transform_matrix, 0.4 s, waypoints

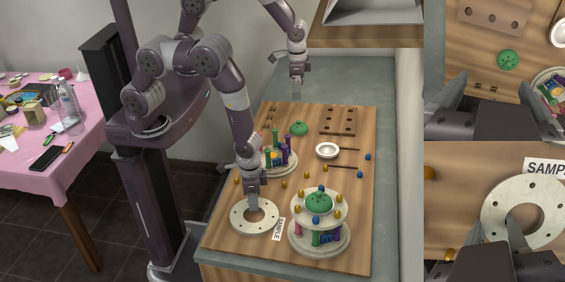R 379 -232 29, -1 0 -100, 25 -97 0, 41. L 447 218 171, 0 0 -100, 6 -100 0, 94. Base. Camera 673 -1109 944, -34 74 -58, 94 31 -14
right matrix: 0.969 0.248 -0.011 0.379 0.248 -0.969 0.002 -0.232 -0.010 -0.004 -1.000 0.029; gripper: 0.041
left matrix: 0.998 0.065 0.000 0.447 0.065 -0.998 0.002 0.218 0.000 -0.002 -1.000 0.171; gripper: 0.094
base: 0.000 0.000 0.000

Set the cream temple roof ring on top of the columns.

right matrix: 0.969 0.247 -0.012 0.378 0.247 -0.969 0.002 -0.231 -0.011 -0.005 -1.000 0.044; gripper: 0.036
left matrix: 0.998 0.065 -0.001 0.448 0.065 -0.998 0.002 0.218 0.000 -0.002 -1.000 0.170
